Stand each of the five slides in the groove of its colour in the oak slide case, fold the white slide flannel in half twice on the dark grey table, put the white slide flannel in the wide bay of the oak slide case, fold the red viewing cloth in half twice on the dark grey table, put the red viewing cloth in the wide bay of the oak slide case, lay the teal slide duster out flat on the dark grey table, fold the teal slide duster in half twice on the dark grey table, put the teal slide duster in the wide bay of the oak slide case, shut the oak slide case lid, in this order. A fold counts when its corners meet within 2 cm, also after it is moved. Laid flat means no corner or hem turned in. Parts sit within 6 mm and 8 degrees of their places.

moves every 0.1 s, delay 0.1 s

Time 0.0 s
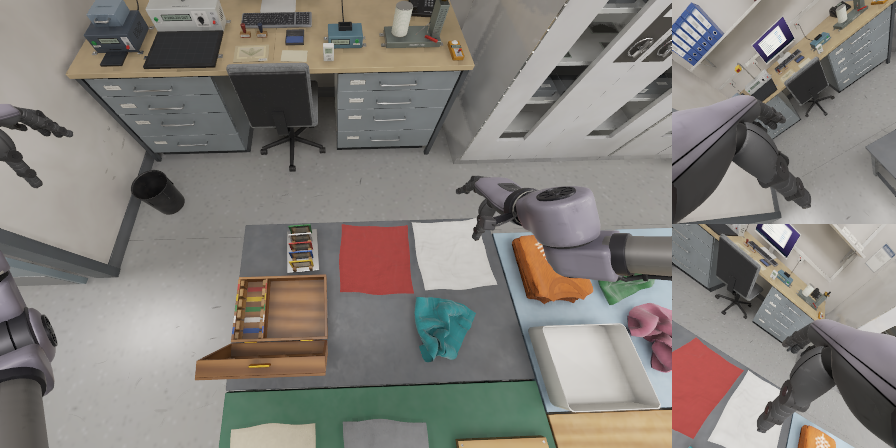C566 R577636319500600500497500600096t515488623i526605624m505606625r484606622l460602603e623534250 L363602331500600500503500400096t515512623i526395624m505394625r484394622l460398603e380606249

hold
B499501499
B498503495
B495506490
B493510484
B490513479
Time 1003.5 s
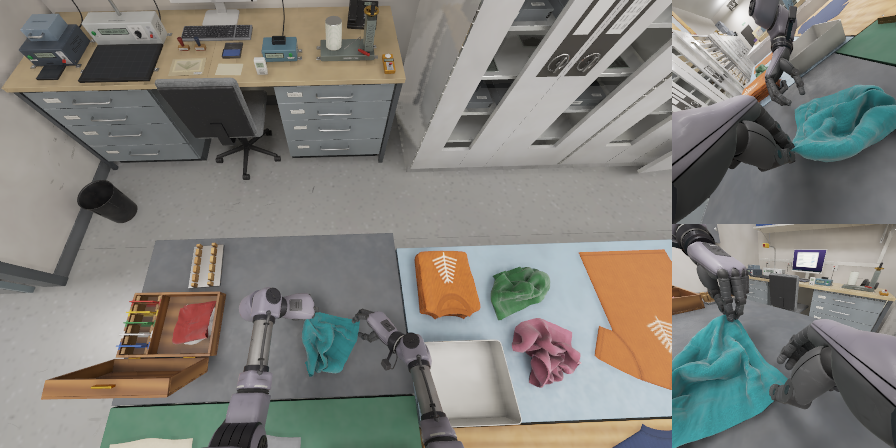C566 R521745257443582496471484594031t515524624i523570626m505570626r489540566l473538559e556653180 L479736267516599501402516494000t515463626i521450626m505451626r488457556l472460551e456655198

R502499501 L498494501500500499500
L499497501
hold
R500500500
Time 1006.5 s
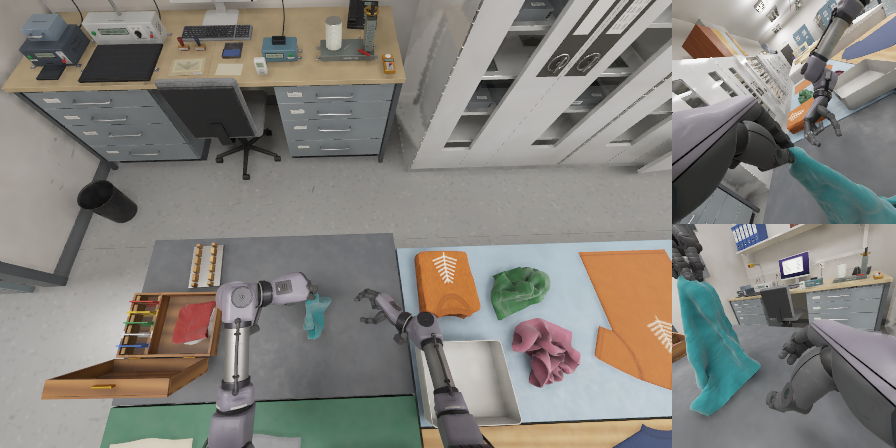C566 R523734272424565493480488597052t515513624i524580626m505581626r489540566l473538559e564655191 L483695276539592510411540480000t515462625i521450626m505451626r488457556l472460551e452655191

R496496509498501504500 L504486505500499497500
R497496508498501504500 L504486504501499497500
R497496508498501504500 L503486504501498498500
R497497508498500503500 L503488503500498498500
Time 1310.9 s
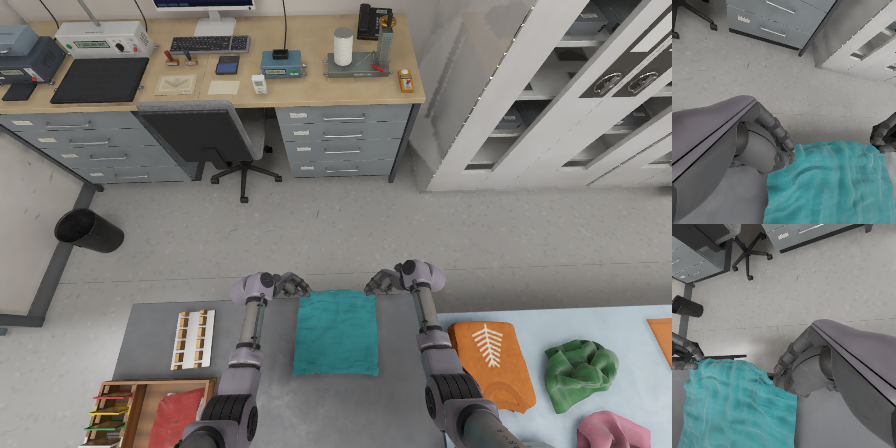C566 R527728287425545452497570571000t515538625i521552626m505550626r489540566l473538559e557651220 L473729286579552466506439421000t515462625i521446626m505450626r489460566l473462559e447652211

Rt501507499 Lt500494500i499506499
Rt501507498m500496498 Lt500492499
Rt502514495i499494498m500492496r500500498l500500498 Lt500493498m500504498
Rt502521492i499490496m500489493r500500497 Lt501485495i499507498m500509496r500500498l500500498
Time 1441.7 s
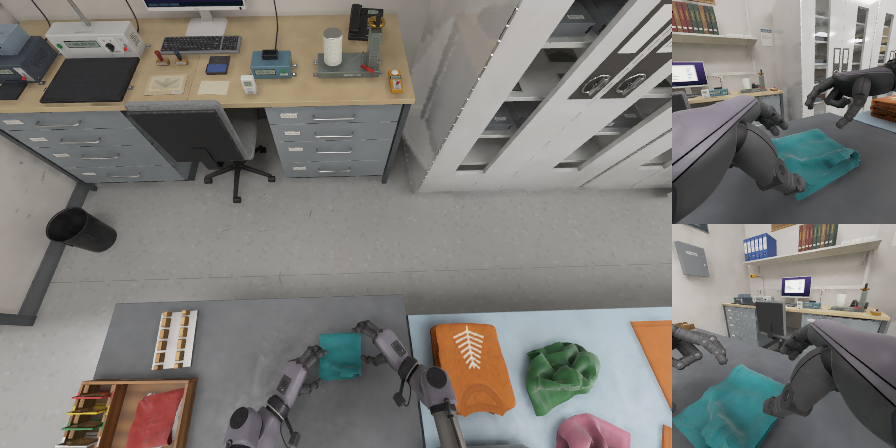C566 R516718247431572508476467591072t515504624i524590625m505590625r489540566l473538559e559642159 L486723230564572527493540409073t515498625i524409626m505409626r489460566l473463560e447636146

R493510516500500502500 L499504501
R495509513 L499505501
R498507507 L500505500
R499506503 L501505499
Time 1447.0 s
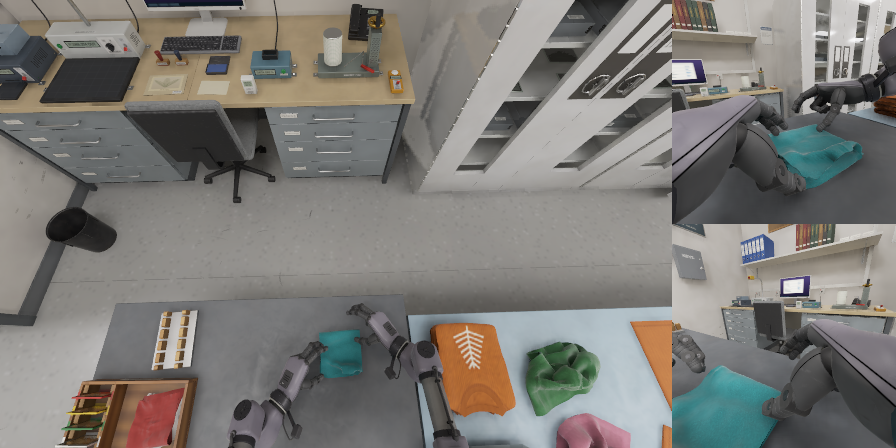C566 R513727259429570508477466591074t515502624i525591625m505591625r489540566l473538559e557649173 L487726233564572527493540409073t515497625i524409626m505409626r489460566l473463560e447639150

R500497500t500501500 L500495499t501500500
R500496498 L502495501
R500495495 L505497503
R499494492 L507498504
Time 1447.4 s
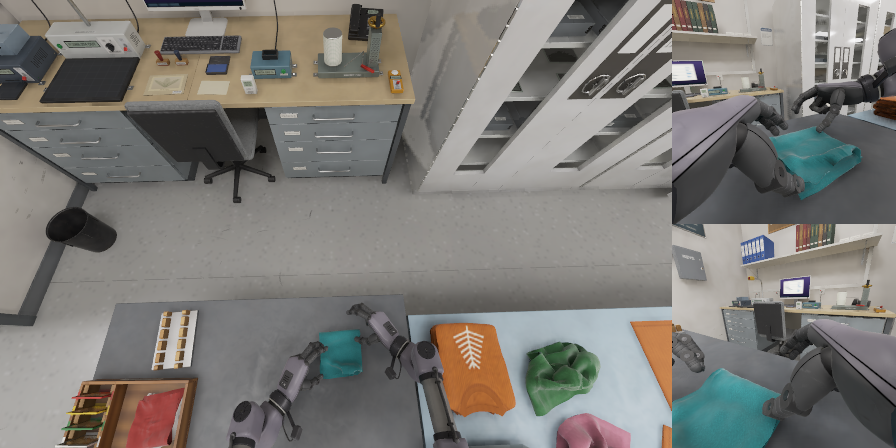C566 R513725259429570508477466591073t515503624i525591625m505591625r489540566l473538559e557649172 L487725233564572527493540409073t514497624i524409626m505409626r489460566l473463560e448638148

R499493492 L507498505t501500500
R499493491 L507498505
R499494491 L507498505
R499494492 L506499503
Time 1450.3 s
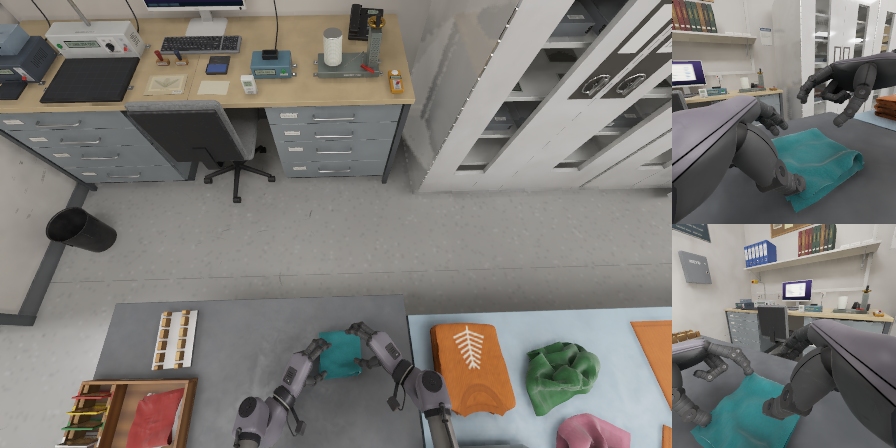C566 R511715244429570508477466591073t515503624i525591625m505591625r489540566l473538559e555640156 L489725235564572527493540409073t515497624i524409626m505409626r489460566l473463560e450639150

L497493500500501500500
L494491501500502500500
R500500500 L492491502500502500500
L491492502500503500500
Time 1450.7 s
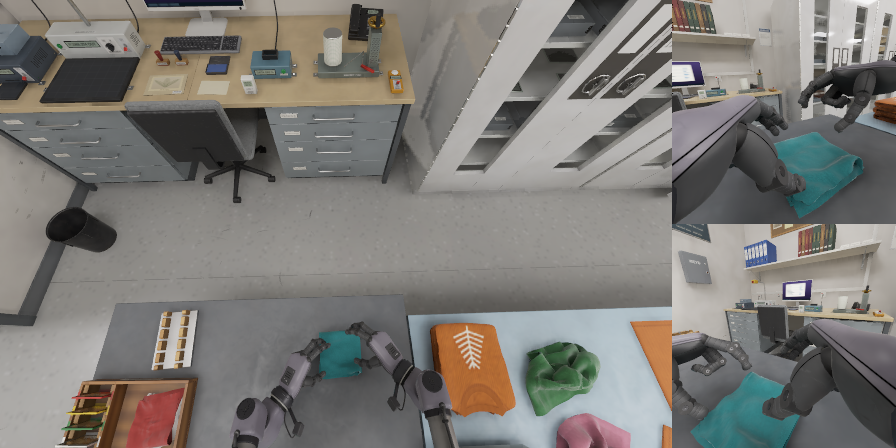C566 R511715244429570508477466591073t515503624i525591625m505591625r489540566l473538559e555640156 L488722235564572526492540409073t515497624i524409626m505409626r489460566l473463560e450637148

L489495502500503500500
L486498502500503500500
L485500503501503500500
L485501504501504500500
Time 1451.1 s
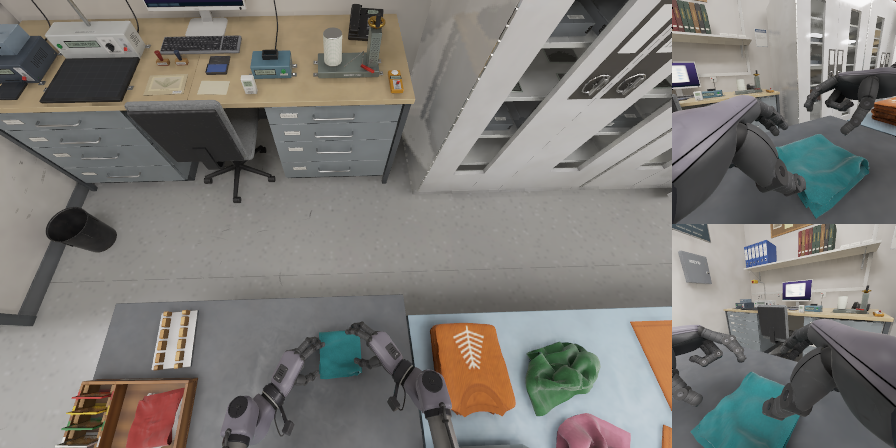C566 R511715244429570508477466591073t515503624i525591625m505591625r489540566l473538559e555640156 L483720236565572523488540409073t515497624i524409626m505409626r489460566l473463560e445637148

L484501505500504500500
L483500505500503500500
L482500505500503500500
L483501505500503500500
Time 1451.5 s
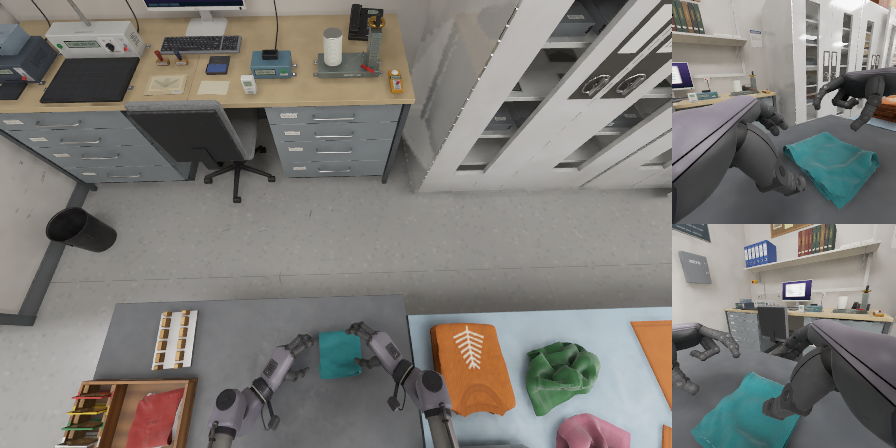C566 R511715244429570508477466591073t515503624i525591625m505591625r489540566l473538559e555640156 L476720237567572520483541410073t515497624i524409626m505409626r489460566l473463560e437639150

R500500500 L483501506500503500500
L484501505500503500500
L485501505500502500500
L488501504500502500500
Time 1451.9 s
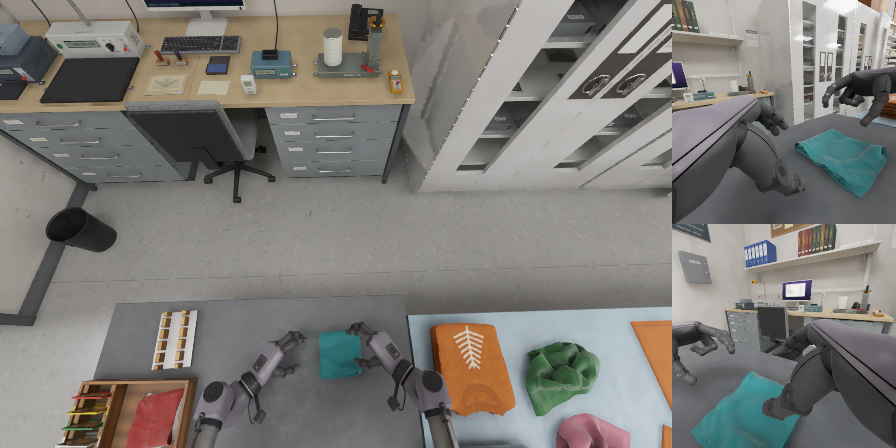C566 R511715244429570508477466591073t515503624i525591625m505591625r489540566l473538559e555640156 L470720239567572517479541411073t515497624i524409626m505409626r489460566l473463560e428640154

L493501502
hold
hold
hold
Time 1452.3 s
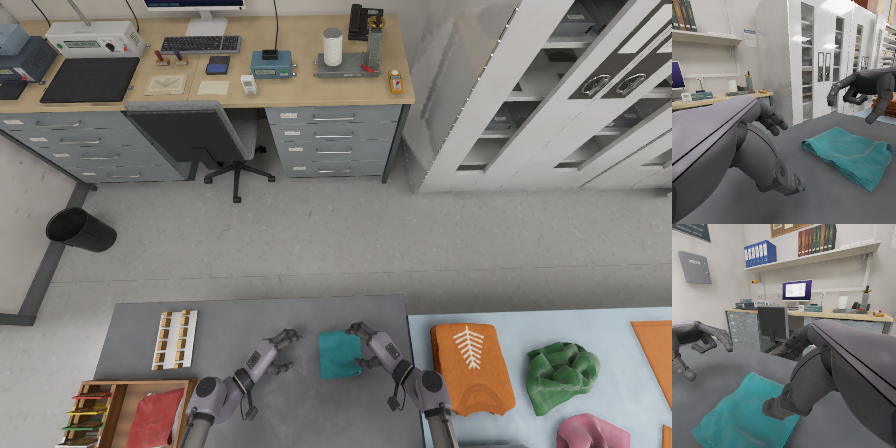C566 R511715244429570508477466591073t515503624i525591625m505591625r489540566l473538559e555640156 L465721240568572516477541412073t515497624i524409626m505409626r489460566l473463560e425640156

R500501500 L500499500
Re501497502 L500495500e500495499
Re502493505 L500490500e500490500
Re503491508 L500486500e501486500
Re503490510 L500485500e501484501
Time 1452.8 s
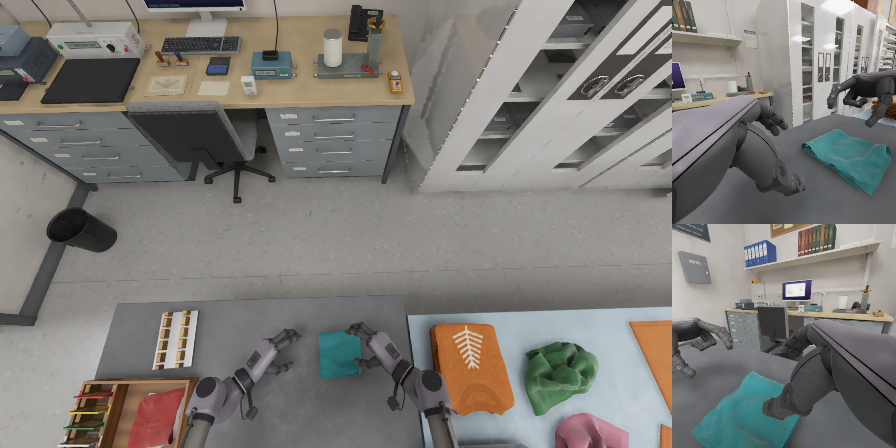C566 R514715245429570509478466592073t515503624i525591625m505591625r489540566l473538559e557640158 L468719242568572515477541412073t515497624i524409626m505409626r489460566l473463560e426639157

Re503489510 L500484500e501483501
R500500500e502489509 L500485500e501484501
Re501492507 L500488500e501488500
R500499500 L500493500e500493500
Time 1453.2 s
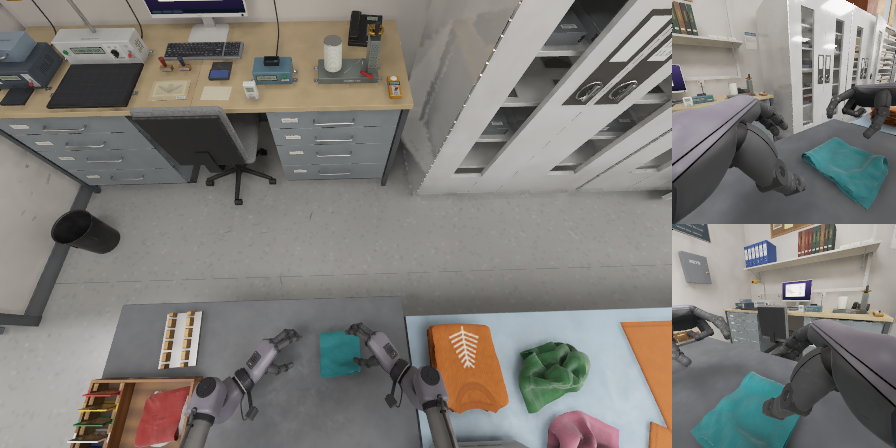C566 R511721247429570509478466591073t515503624i525591625m505591625r489540566l473538559e556641164 L465718243568572515477541412073t515497624i524409626m505409626r489460566l473463560e424638159

hold
R500500500 L500499500
hold
hold
hold
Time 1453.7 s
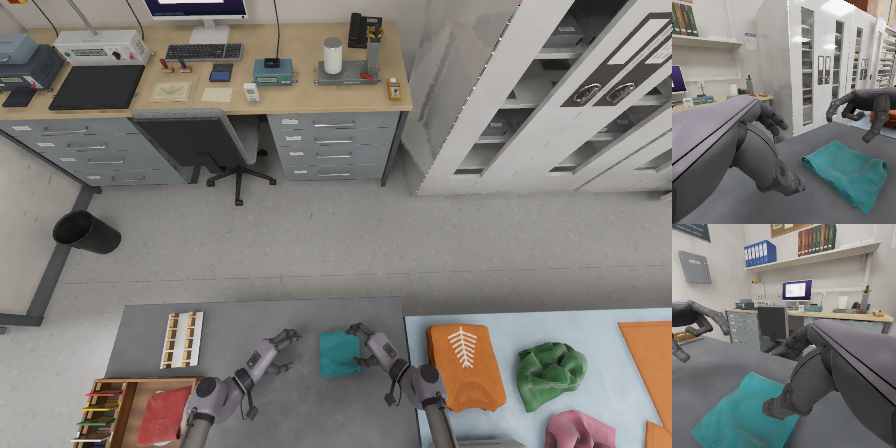C565 R513724245429570509478466592073t515503624i525591625m505591625r489540566l473538559e557643163 L467719242568572515477541412073t515497624i524409626m505409626r489460566l473463560e425639157

hold
R501500499 B500501500
R503500499 B500502500
R504500499 B501504500
R504500499 B501505500
R504500500 B501505500
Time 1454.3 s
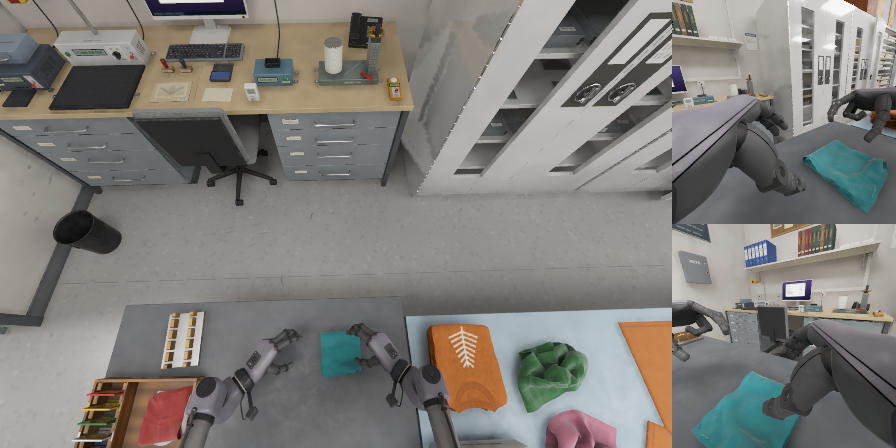C565 R520722248429570507476466591073t515503624i525591625m505591625r489540566l473538559e567641167 L473717244568572517478541411073t515497624i524409626m505409626r489460566l473463560e433637158

R506500499 B501506500
R508500498 B502507500
R507500498 B502508500
R508500499 B502508500
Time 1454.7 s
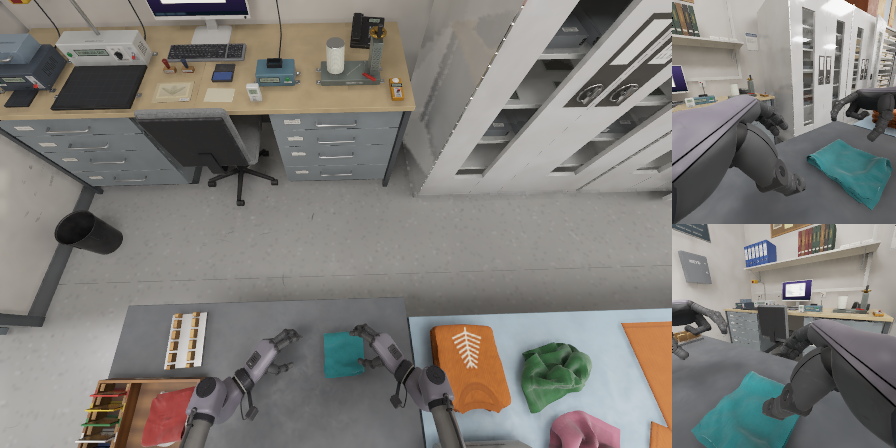C566 R517725246429570508477466591073t515503624i525591625m505591625r489540566l473538559e563644165 L467720243568572516478541411073t515497624i524409626m505409626r489460566l473463560e427640158

R510500498 B502509500
R511500498 B502510500
R510500498 B503511500
R511500498 B503512500
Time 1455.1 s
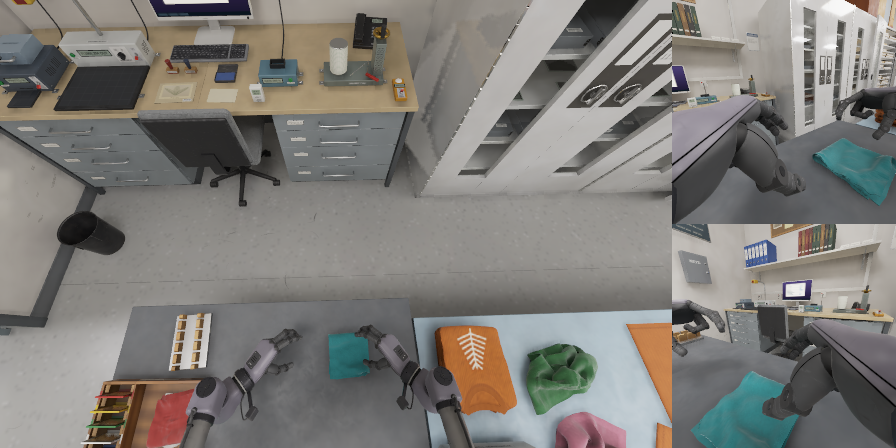C566 R522724243429570510479466592073t515503624i525591625m505591625r489540566l473538559e566642161 L468719242568572514475541412073t515497624i524409626m505409626r489460566l473463560e426639157

R513500498 B503513500
R513500497 B503513500
R514500497 B503514500
R514500498 B503514500
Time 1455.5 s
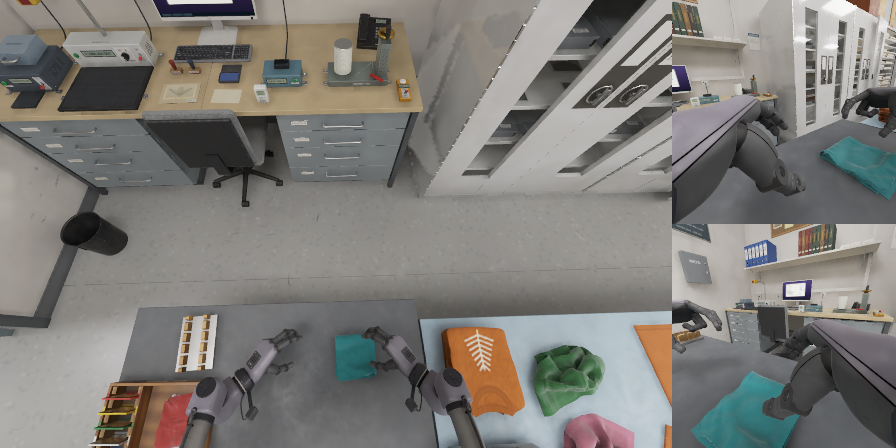C566 R523720243429570508477466591073t515503624i525591625m505591625r489540566l473538559e569637163 L464715242568572516477541412073t515497624i524409626m505409626r489460566l473463560e423635157

R514500497 B503514500
R516500496 B503515499
R516500497 B504516499
R516500497 B504517500
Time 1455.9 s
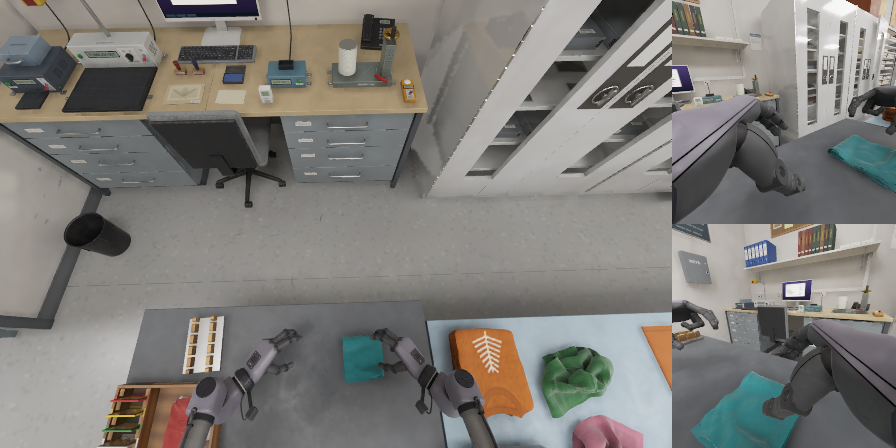C566 R531721240429570508477466591073t515503624i525591625m505591625r489540566l473538559e576637162 L465716240568572516477541412073t515497624i524409626m505409626r489460566l473463560e425636155

R515500497 B504516500
R517500496 B503516500
R517500496 B503516500
R517500497 B504517500
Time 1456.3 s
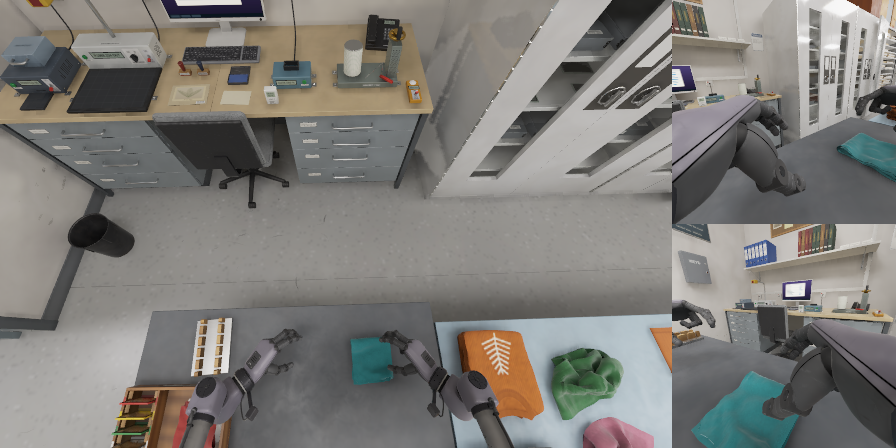C566 R541724242429570508477466591073t515503624i525591625m505591625r489540566l473538559e586638166 L468719244568572516477541412073t515497624i524409626m505409626r489460566l473463560e428639158

R516500497 B504517500
R517500498 B504517500
R517500496 B504517500
R517500497 B504517500
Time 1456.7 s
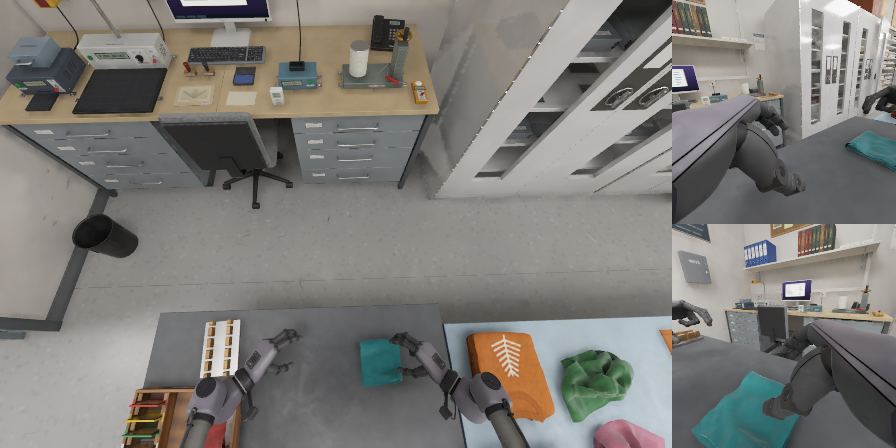C566 R545724242429570508478466591073t515503624i525591625m505591625r489540566l473538559e588636168 L464719245568572516477541412073t515497624i524409626m505409626r489460566l473463560e424639160

R516500497 B504516500
R517500497 B504516500
R516500497 B503517500
R515500497 B503516500
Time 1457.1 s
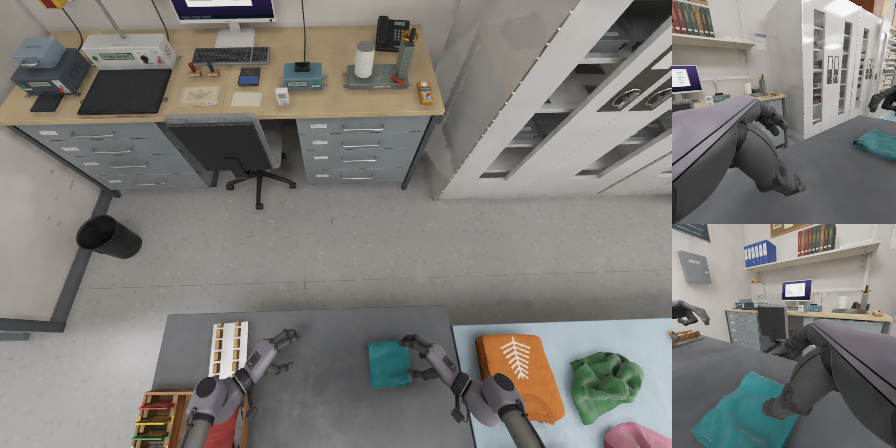C566 R555723239429570508478466591073t515503624i525591625m505591625r489540566l473538559e596633169 L467718244568572516477541412073t515497624i524409626m505409626r489460566l473463560e427638159

R515501496 B503515500
R516500497 B504515500
R515500498 B504515500
R513500498 B503514500
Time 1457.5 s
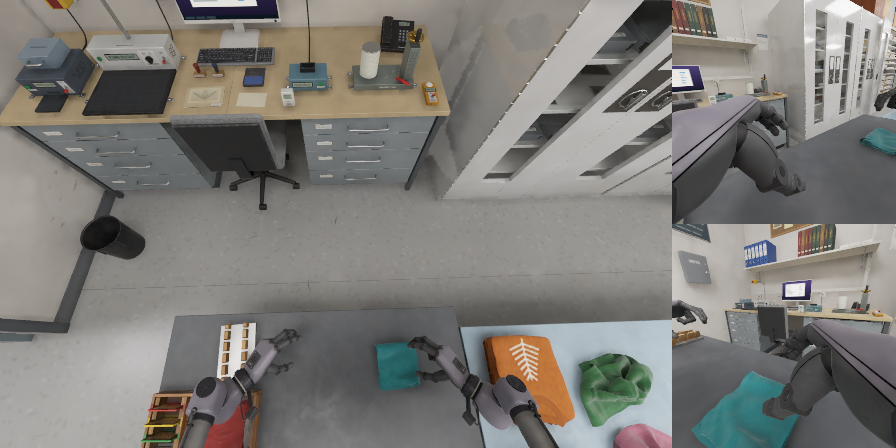C566 R562723237429570509478466591073t515503624i525591625m505591625r489540566l473538559e601632169 L467719243568572516477541412073t515497624i524409626m505409626r489460566l473463560e427638157

R513500497 B503513500
R513500497 B503512499
R512500498 B502512499
R512500498 B502512500
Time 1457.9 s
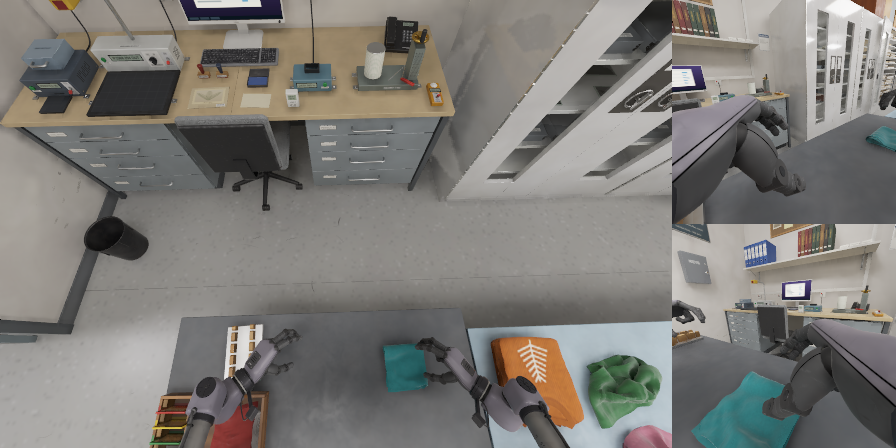C565 R564723239429570508478466591073t515503624i525591625m505591625r489540566l473538559e600630174 L463718246568572516477541412073t515497624i524409626m505409626r489460566l473463560e423638160

R510501497 B502511500
R509500499 B502509500
R509500499 B502508500
R509500498 B502508500
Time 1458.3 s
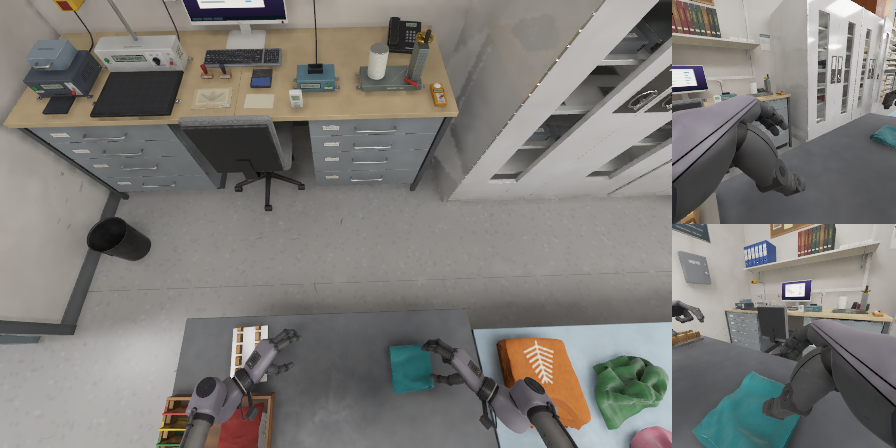C566 R574724234429570508477466591073t515503624i525591625m505591625r489540566l473538559e608630172 L469719241568572516478541411073t515497624i524409626m505409626r489460566l473463560e429639156

R506500499 B502508500
R506500499 B502507500
R505500499 B501505500
R505500499 B501504500
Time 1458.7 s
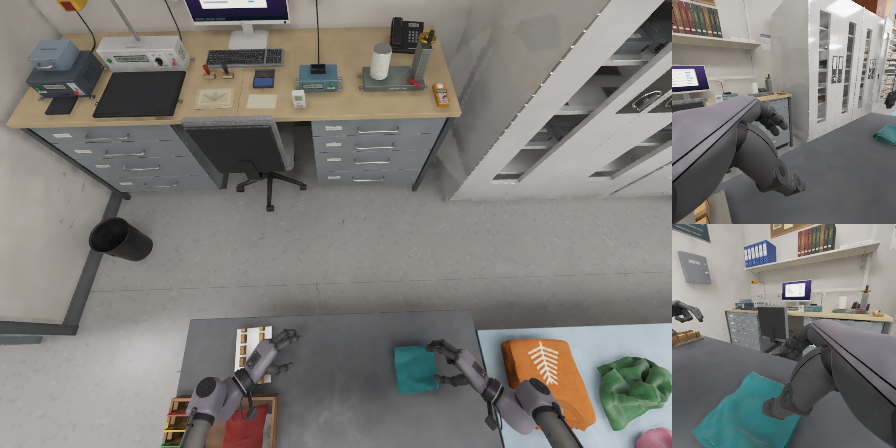C566 R570724238429570508477466591073t515503624i525591625m505591625r489540566l473538559e602630178 L462719246568572516478541411073t515497624i524409626m505409626r489460566l473463560e422639161

R504500499 B501503500
R502500500 B501502500
B500501500
R501500499
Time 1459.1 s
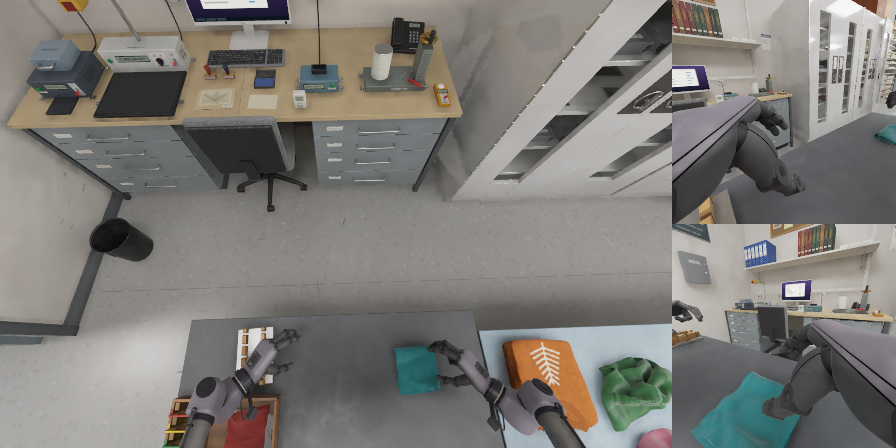C565 R571726235429570509478466591073t515503624i525591625m505591625r489540566l473538559e602632175 L462721243568572516477541412073t515497624i524409626m505409626r489460566l473463560e421641158

hold
hold
R496500498499502498500
R492500496498503495500
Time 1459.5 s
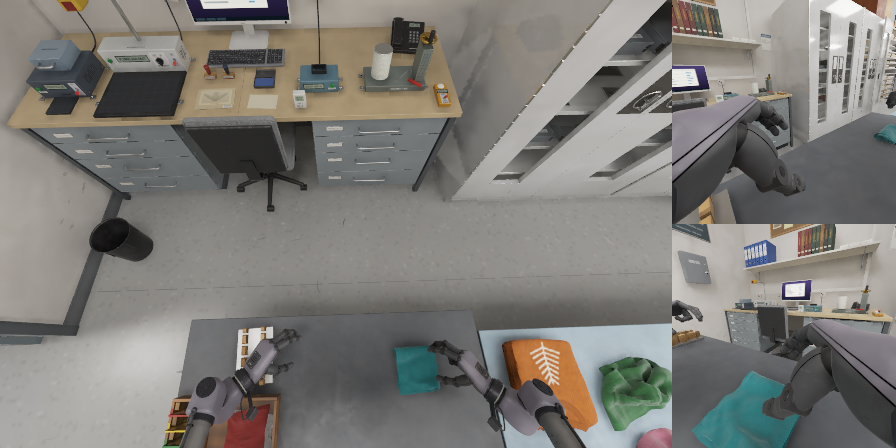C565 R571726235429570509478466591073t515503624i525591625m505591625r489540566l473538559e602632175 L462721243568572516477541412073t515497624i524409626m505409626r489460566l473463560e421641158

R489500494498504493500
R488500494498505492500
R486500492497506492500
R485501492497506491500
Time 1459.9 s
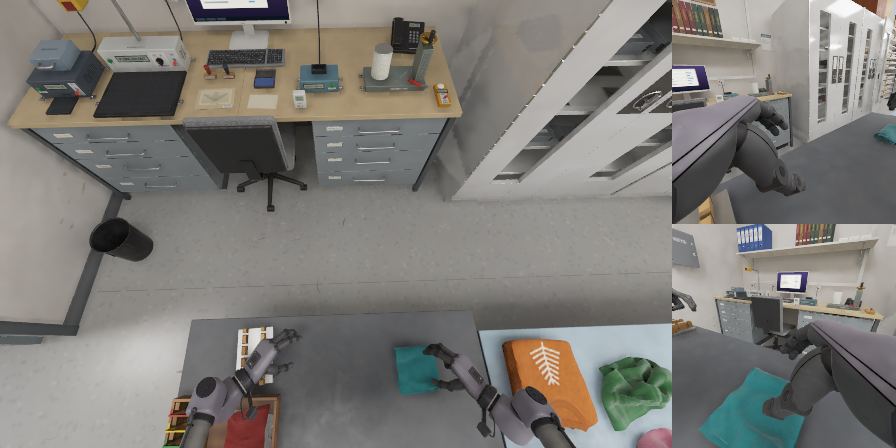C565 R567727232437577510481472594073t515503624i525591625m505591625r489540566l473538559e601628168 L462721243568572516477541412073t515497624i524409626m505409626r489460566l473463560e421641158

R485502492497506491500
R486502492497506490500
R486503491496507490500
R485503491496507490500
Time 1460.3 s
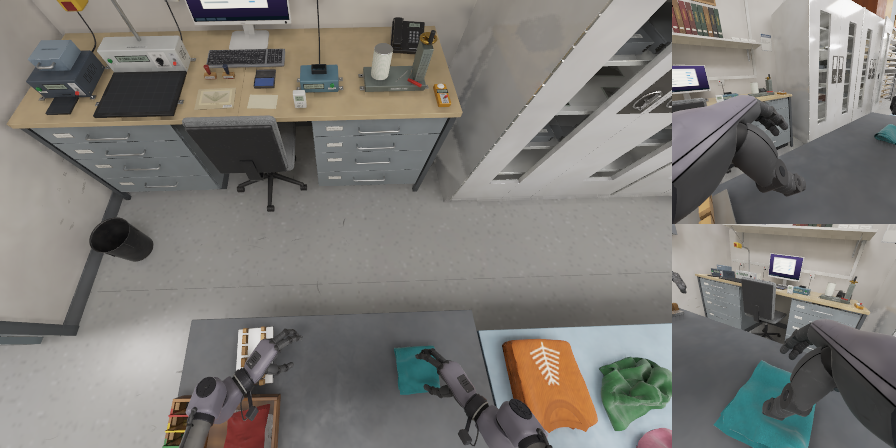C565 R561728228450586511486479597073t515503624i525591625m505591625r489540566l473538559e597625159 L462721243568572516477541412073t515497624i524409626m505409626r489460566l473463560e421641158

R486504492497507490500
R488504493497507490500
R489505493497506489500
R488506493497506489500
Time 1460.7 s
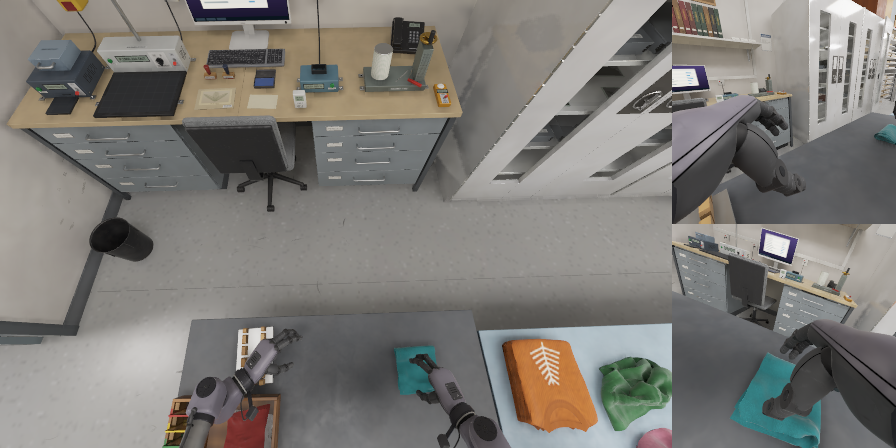C565 R556730225464592511494486599073t515503624i525591625m505591625r489540566l473538559e582625148 L462721243568572516477541412073t515497624i524409626m505409626r489460566l473463560e421641158

R488509493497506490500
R489510493497506490500
R491510493497506490500
R491510493497506491500
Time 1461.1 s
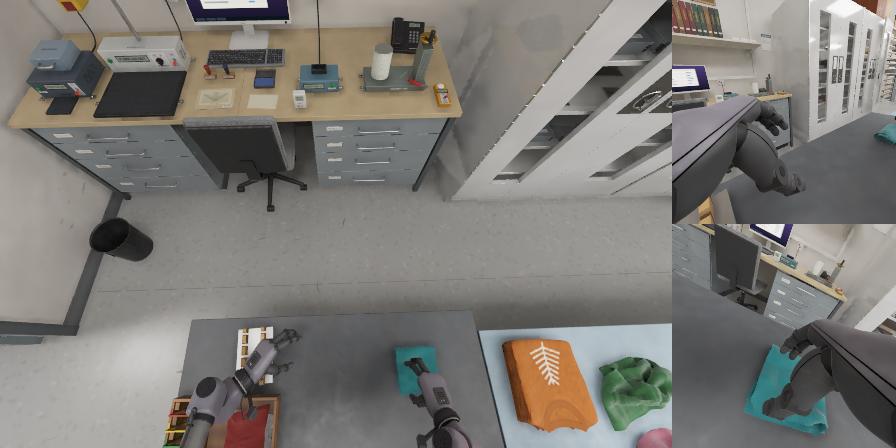C565 R551733222478597510501490600073t515503624i525591625m505591625r489540566l473538559e559627142 L462721243568572516477541412073t515497624i524409626m505409626r489460566l473463560e421641158

R493510495497505492500
R494508496498504493500
R495505498499502495500
hold
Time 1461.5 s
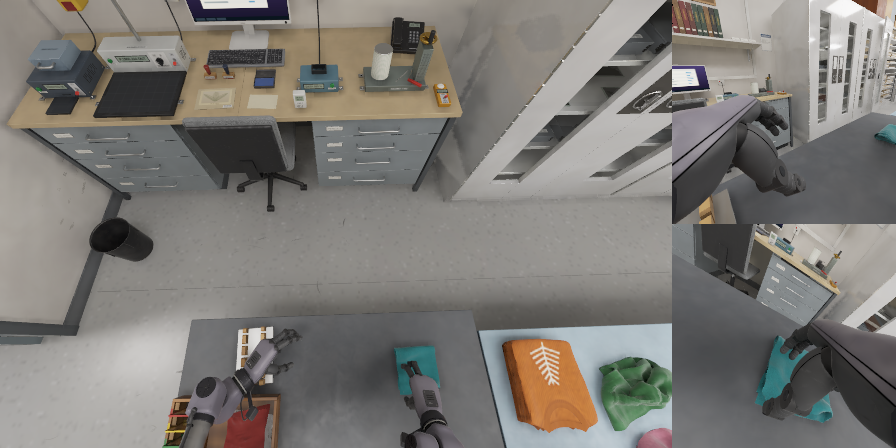C565 R549737220489599507507493600073t515503624i525591625m505591625r489540566l473538559e544628143 L462721243568572516477541412073t515497624i524409626m505409626r489460566l473463560e421641158

hold
hold
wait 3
R501500499
hold
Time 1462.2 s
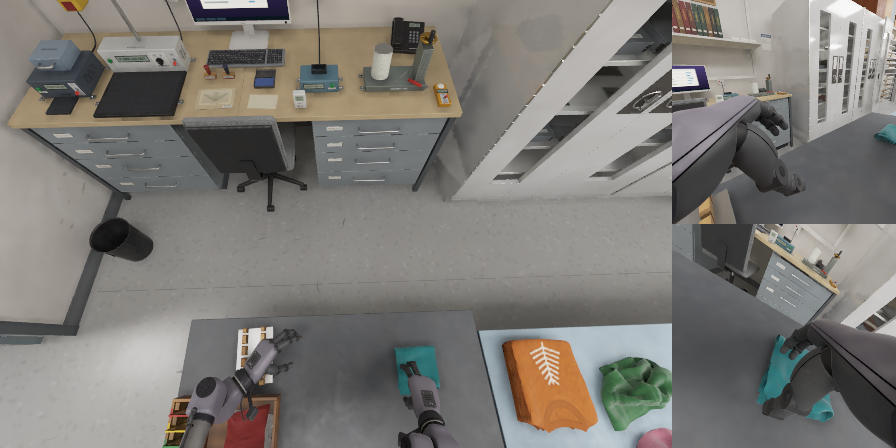C565 R549737220490599507507493600073t515503624i525591625m505591625r489540566l473538559e542628144 L462721243568572516477541412073t515497624i524409626m505409626r489460566l473463560e421641158

hold
hold
R499504499
R498507499
R498509499
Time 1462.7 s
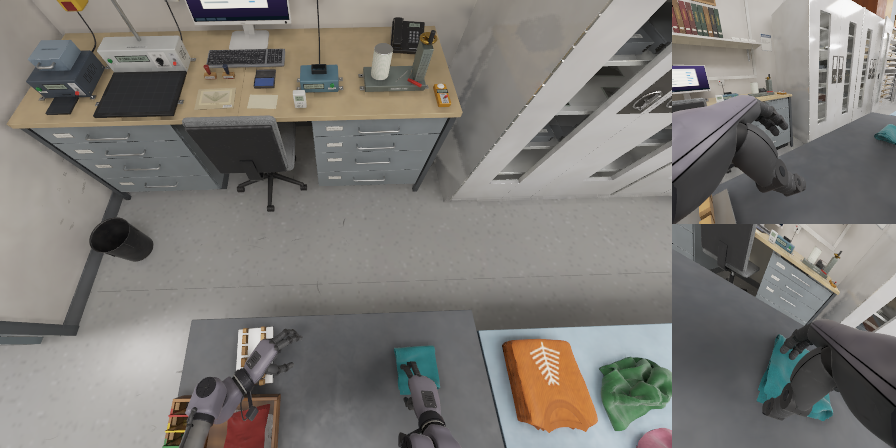C565 R549738220490599507507493600073t515503624i525591625m505591625r489540566l473538559e542628144 L462721243568572516477541412073t515497624i524409626m505409626r489460566l473463560e421641158

R498508499
R499506499
R499504500
R500503500
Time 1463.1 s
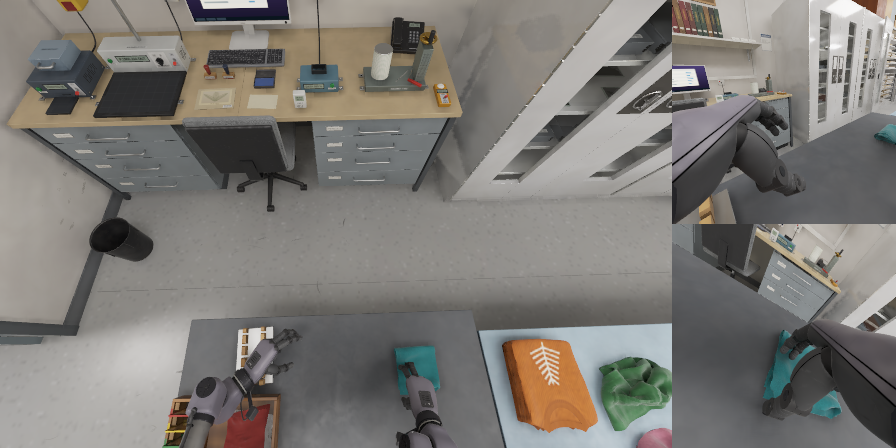C565 R548741219490599507507493600073t515503624i525591625m505591625r489540566l473538559e542630145 L462721243568572516477541412073t515497624i524409626m505409626r489460566l473463560e421641158

R500502500
R500502500
R500502500
hold
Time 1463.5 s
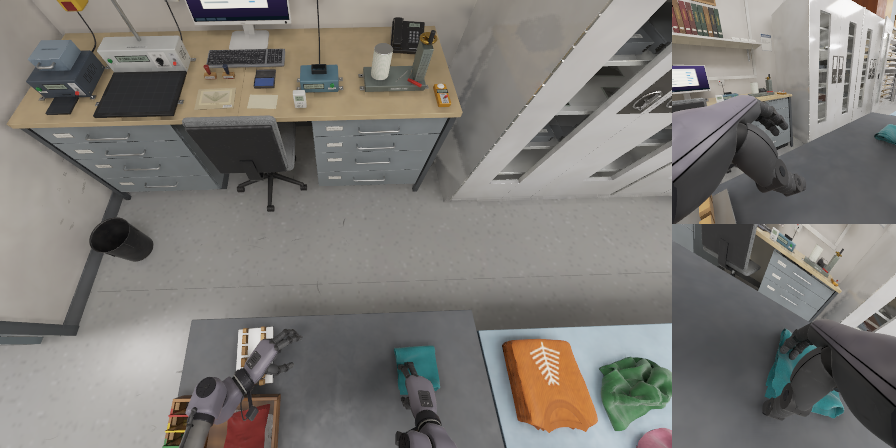C565 R548742219490599507507493600073t515503624i525591625m505591625r489540566l473538559e542630146 L462721243568572516477541412073t515497624i524409626m505409626r489460566l473463560e421641158

hold
Rt502517500
Rt502518500
hold
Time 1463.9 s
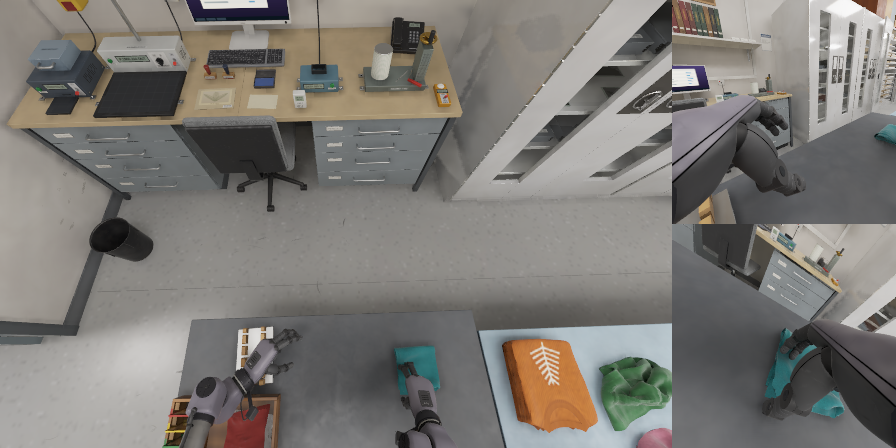C565 R548742219490599507507494600072t515504624i525591625m505591625r489540566l473538559e542630146 L462721243568572516477541412073t515497624i524409626m505409626r489460566l473463560e421641158

hold
Rt501505500
Rt501506499
Rt501507499
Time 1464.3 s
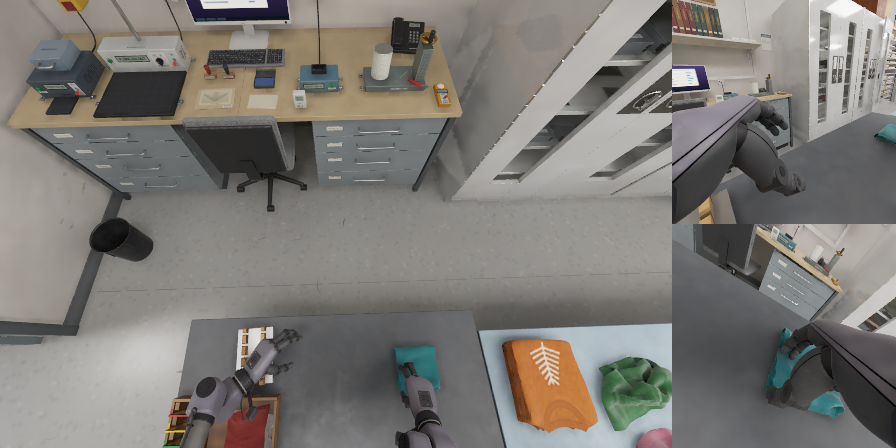C566 R553740219490599507507494600057t517519624i525591625m505591625r489540566l473538559e547628146 L467719243568572515477541412073t515497624i524409626m505409626r489460566l473463560e426639158

Rt501508499
Rt501506499
hold
hold
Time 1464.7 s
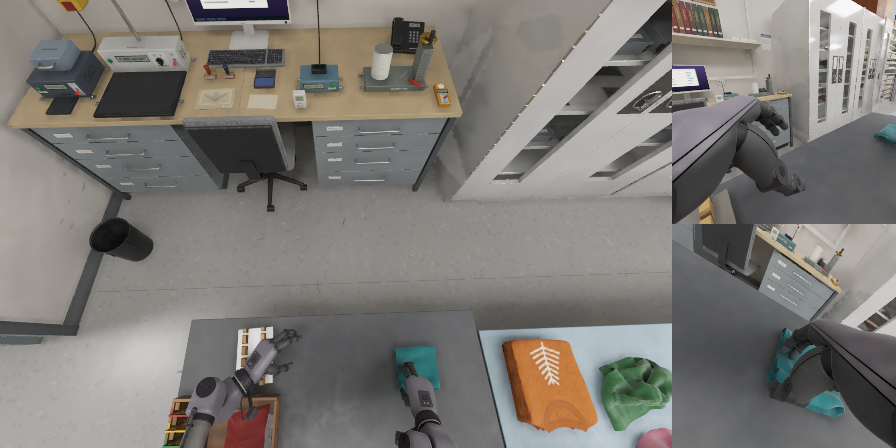C566 R553740219490599507507493600048t518528623i525591625m505591625r489540566l473538559e547628146 L467719243568572515477541412073t515497624i524409626m505409626r489460566l473463560e426639158

Rt500501500
hold
R500499500
R500498500
R500497498
R500497497
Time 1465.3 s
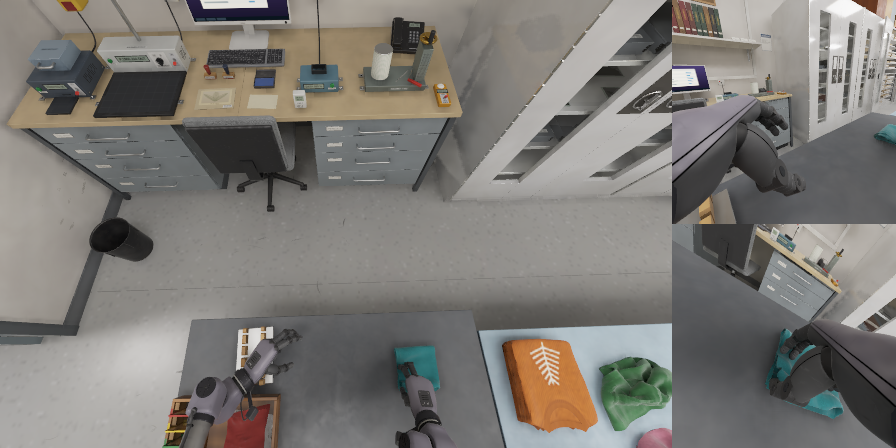C565 R548742219490599507507493600047t519529623i525591625m505591625r489540566l473538559e542630146 L462721243568572516477541412073t515497624i524409626m505409626r489460566l473463560e421641158

R500498496
R500498497
R500496498
R500494498
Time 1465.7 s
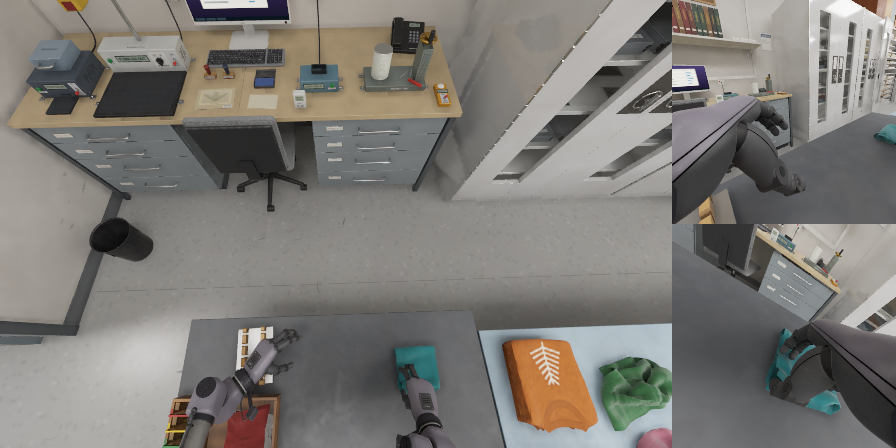C565 R548741218490599507507493600046t519529623i525591625m505591625r489540566l473538559e542629145 L462721243568572516477541412073t515497624i524409626m505409626r489460566l473463560e421641158

R501494499
R501494499
R501493500
R501493502
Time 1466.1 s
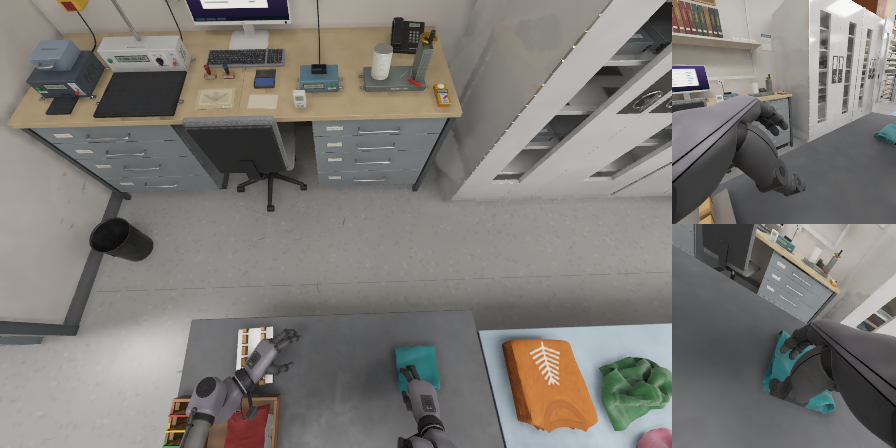C565 R548738217490599507507494600046t519530623i525591625m505591625r489540566l473538559e542627143 L462721243568572516477541412073t515497624i524409626m505409626r489460566l473463560e421641158

R502493503
R502494502
R501496501
hold
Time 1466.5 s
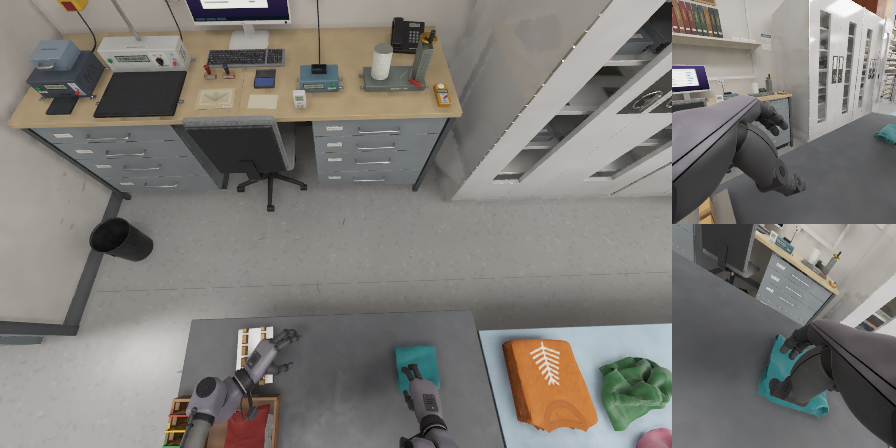C565 R549735218490599507507493600046t519530623i525591625m505591625r489540566l473538559e542626142 L462721243568572516477541412073t515497624i524409626m505409626r489460566l473463560e421641158

hold
hold
Rt500499501i499491500m500492500
Rt500498502i499494501m500496502
Rm500496502
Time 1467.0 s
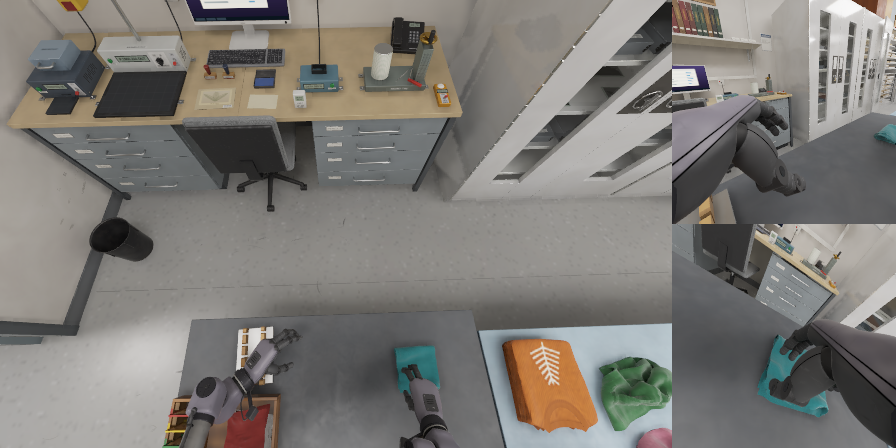C565 R549735218490599507507493600043t519529624i524586625m505587625r489540566l473538559e542626142 L462721243568572516477541412073t515497624i524409626m505409626r489460566l473463560e421641158

Ri500496501m500496502
Ri500496501m500495501
Ri500496501m500494501
Ri500495501m500494501
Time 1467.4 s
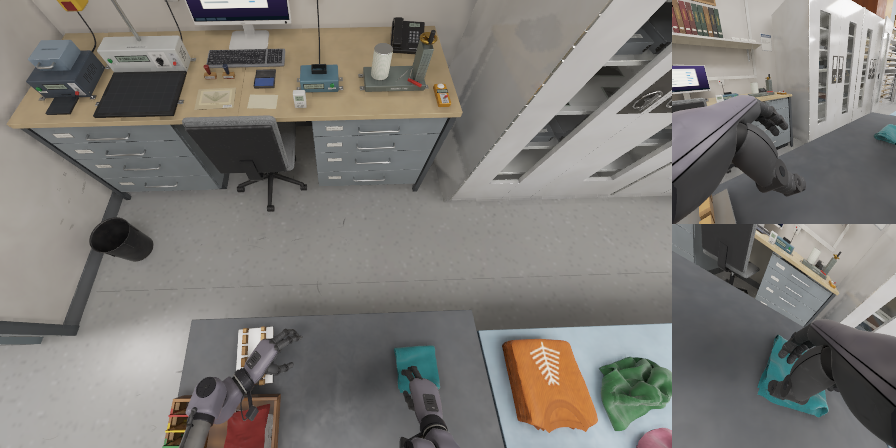C565 R549735218490599507507493600039t519527625i524581627m505582628r489540566l473538559e542626142 L462721243568572516477541412073t515497624i524409626m505409626r489460566l473463560e421641158

Ri499494500m500493500
Ri499493500m500493499
Ri499493500m500492499
Ri499494500m500493499
